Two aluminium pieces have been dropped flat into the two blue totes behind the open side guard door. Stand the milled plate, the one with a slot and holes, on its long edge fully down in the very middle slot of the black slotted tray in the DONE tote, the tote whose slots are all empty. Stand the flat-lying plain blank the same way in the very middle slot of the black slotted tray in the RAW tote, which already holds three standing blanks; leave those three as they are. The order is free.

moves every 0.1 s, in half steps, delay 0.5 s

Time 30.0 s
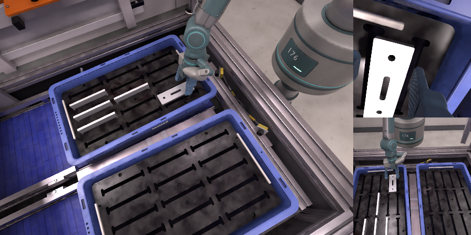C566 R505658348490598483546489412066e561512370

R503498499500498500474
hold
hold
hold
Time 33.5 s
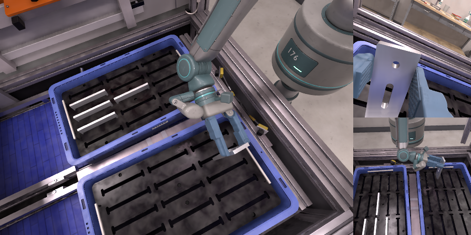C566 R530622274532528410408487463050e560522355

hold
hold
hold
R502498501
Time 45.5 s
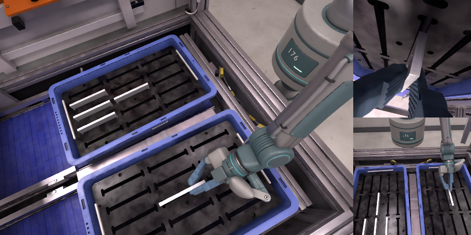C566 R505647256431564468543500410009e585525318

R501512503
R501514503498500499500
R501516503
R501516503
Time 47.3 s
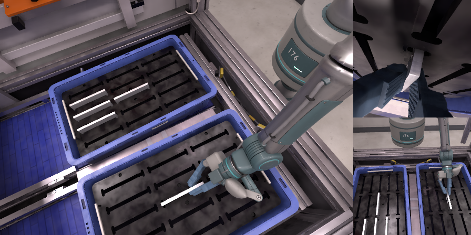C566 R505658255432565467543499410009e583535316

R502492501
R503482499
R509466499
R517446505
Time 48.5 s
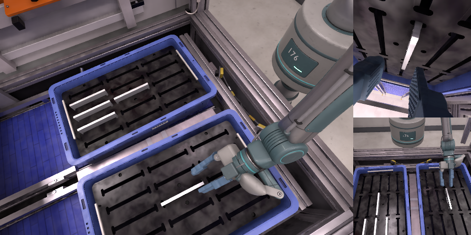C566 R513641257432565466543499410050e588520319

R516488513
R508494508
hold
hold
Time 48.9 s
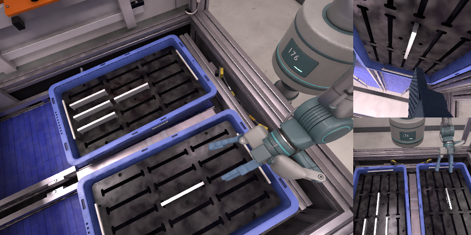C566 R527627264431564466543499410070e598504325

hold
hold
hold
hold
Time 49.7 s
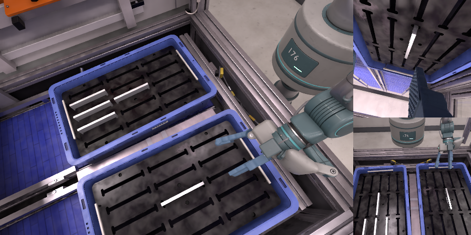C566 R531625266432565467543499410070e601500326

hold
hold
hold
hold
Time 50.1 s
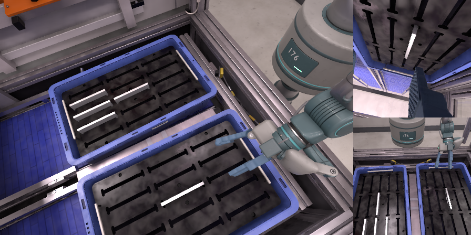C566 R531625266432565467543499410070e601500326

done
